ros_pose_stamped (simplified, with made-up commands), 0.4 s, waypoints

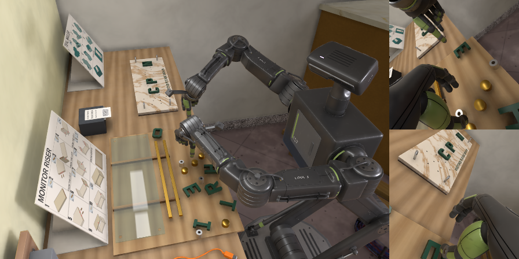R 438 -404 109, -1 1 -100, 0 -100 -1, 50, tips 15 14 124, 24 79 125, 6 79 125, -10 40 66, -22 39 59. L 468 -185 100, -1 1 -100, 0 100 1, 51, tips 15 -14 124, 24 -80 125, 7 -80 125, -10 -40 66, -21 -39 60. Base. Camera 652 720 984, -16 -74 -65, -98 20 1
right_pose: {position: {x: 0.4376, y: -0.4040, z: 0.1092}, orientation: {x: -1.000, y: 0.000, z: 0.003, w: 0.004}}
right_gripper: {position: 0.0499}
right_thumb: {thumb_x: 0.0154, thumb_y: 0.0144, thumb_z: 0.1243}
right_index: {index_x: 0.0238, index_y: 0.0792, index_z: 0.1252}
right_middle: {middle_x: 0.0062, middle_y: 0.0794, middle_z: 0.1254}
right_ring: {ring_x: -0.0097, ring_y: 0.0404, ring_z: 0.0662}
right_little: {little_x: -0.0215, little_y: 0.0394, little_z: 0.0593}
left_pose: {position: {x: 0.4680, y: -0.1847, z: 0.0996}, orientation: {x: 0.001, y: -1.000, z: -0.004, w: 0.003}}
left_gripper: {position: 0.0514}
left_thumb: {thumb_x: 0.0148, thumb_y: -0.0136, thumb_z: 0.1244}
left_index: {index_x: 0.0238, index_y: -0.0803, index_z: 0.1250}
left_middle: {middle_x: 0.0065, middle_y: -0.0798, middle_z: 0.1250}
left_ring: {ring_x: -0.0096, ring_y: -0.0401, ring_z: 0.0661}
left_little: {little_x: -0.0214, little_y: -0.0387, little_z: 0.0600}
base: {forward: 0.0000, left: 0.0000, turn_left: 0.000}

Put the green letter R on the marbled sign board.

right_pose: {position: {x: 0.4366, y: -0.4028, z: 0.1101}, orientation: {x: -1.000, y: 0.000, z: 0.001, w: 0.004}}
right_gripper: {position: 0.0494}
right_thumb: {thumb_x: 0.0154, thumb_y: 0.0139, thumb_z: 0.1243}
right_index: {index_x: 0.0240, index_y: 0.0796, index_z: 0.1250}
right_middle: {middle_x: 0.0061, middle_y: 0.0795, middle_z: 0.1254}
right_ring: {ring_x: -0.0097, ring_y: 0.0404, ring_z: 0.0655}
right_little: {little_x: -0.0214, little_y: 0.0394, little_z: 0.0593}
left_pose: {position: {x: 0.4247, y: -0.0373, z: 0.0776}, orientation: {x: 0.126, y: -0.992, z: 0.000, w: 0.004}}
left_gripper: {position: 0.0518}
left_thumb: {thumb_x: 0.0147, thumb_y: -0.0140, thumb_z: 0.1245}
left_index: {index_x: 0.0237, index_y: -0.0804, index_z: 0.1250}
left_middle: {middle_x: 0.0058, middle_y: -0.0796, middle_z: 0.1250}
left_ring: {ring_x: -0.0097, ring_y: -0.0402, ring_z: 0.0661}
left_little: {little_x: -0.0212, little_y: -0.0386, little_z: 0.0601}
base: {forward: 0.0002, left: 0.0001, turn_left: 0.000}
